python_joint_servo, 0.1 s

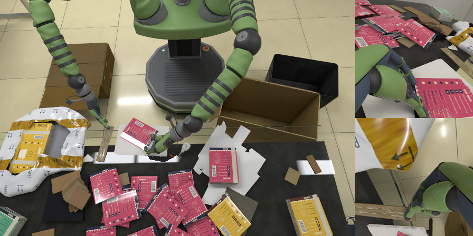R joints 59 50 35 106 -26 9 116, 664 -375 9, 73 64 -25, -14 -23 -96, 0, tips 17 38 146, 16 51 144, 7 34 75. L joints 5 83 35 59 -4 22 -14, 747 -166 16, -32 -64 -70, -90 43 2, 30, tips 15 -8 146, 15 -73 144, 6 -33 80. Torso joints 395. Camera 1098 14 1035, -42 -5 -91, 0 100 -5
right.servo_j([1.023, 0.878, 0.610, 1.853, -0.449, 0.151, 2.021])
right.gripper.move(0.000)
right.move_thumb(0.017, 0.038, 0.146)
right.move_index(0.016, 0.051, 0.144)
right.move_middle(0.007, 0.034, 0.075)
left.servo_j([0.082, 1.452, 0.614, 1.033, -0.074, 0.387, -0.250])
left.gripper.move(0.030)
left.move_thumb(0.015, -0.008, 0.146)
left.move_index(0.015, -0.073, 0.144)
left.move_middle(0.006, -0.033, 0.080)
torso.move(0.395)

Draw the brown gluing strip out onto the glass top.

right.servo_j([1.019, 0.881, 0.604, 1.853, -0.448, 0.144, 2.021])
right.move_thumb(0.016, 0.053, 0.144)
right.move_index(0.018, 0.037, 0.138)
right.move_middle(0.007, 0.034, 0.073)
left.servo_j([0.083, 1.458, 0.613, 1.033, -0.076, 0.383, -0.255])
left.gripper.move(0.029)
left.move_thumb(0.010, -0.008, 0.145)
left.move_index(0.014, -0.074, 0.144)
left.move_middle(0.006, -0.034, 0.080)
